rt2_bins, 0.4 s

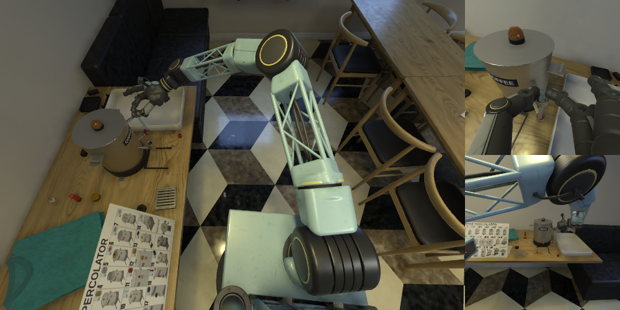R 609 701 231, -39 79 -48, 90 44 0, 7, tips 0 -16 175, 30 94 177, 0 14 178, -30 108 171. Base. Camera 7 209 925, 50 4 -86, 8 -100 0

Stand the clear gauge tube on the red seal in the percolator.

0 128 128 128 128 128 128 246 128 123 130 128 128 128 128 137 131 128 128 128 128 128 128
